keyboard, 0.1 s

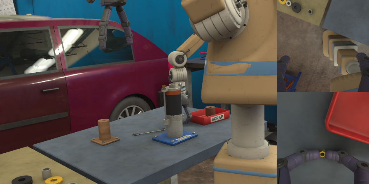R 163 472 1537, 0 100 -1, 76 -1 -65, 7, tips 0 -13 129, 0 10 130. L -61 44 928, 0 100 0, 44 0 90, 126, tips 0 75 146, 0 -74 147. Base. Camera 470, -1 19 98, 100 7 0

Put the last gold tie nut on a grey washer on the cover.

R> r3 x7
